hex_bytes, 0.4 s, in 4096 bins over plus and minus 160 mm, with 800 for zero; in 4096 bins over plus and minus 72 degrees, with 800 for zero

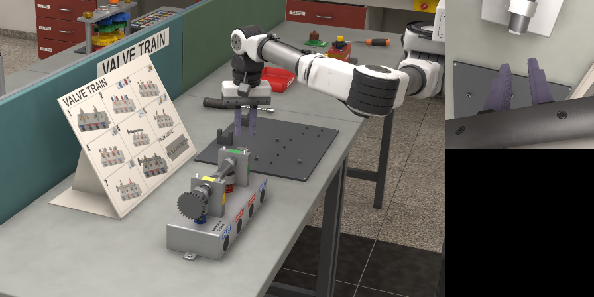R 73 659 1658, 0 100 1, -99 0 -12, 21. Base. Camera 1671, 1 39 92, 100 -3 0

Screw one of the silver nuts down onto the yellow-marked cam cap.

61272A938807800637CF0800800800
